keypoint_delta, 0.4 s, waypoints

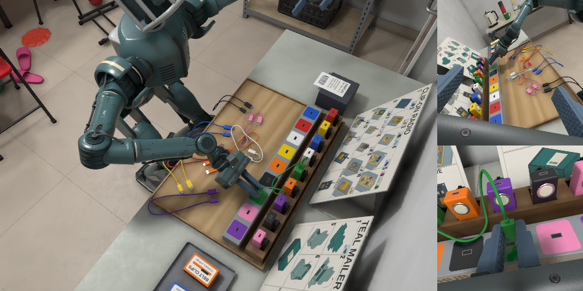R 116 997 494, 74 46 -48, -54 -1 -84, 15. L 301 777 1054, -58 19 -79, -56 61 56, 110. Base. Camera 1081, 0 84 55, 100 0 0

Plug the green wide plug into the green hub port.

R503509506491500487507500512 L500501500500498500501499500 B500500500
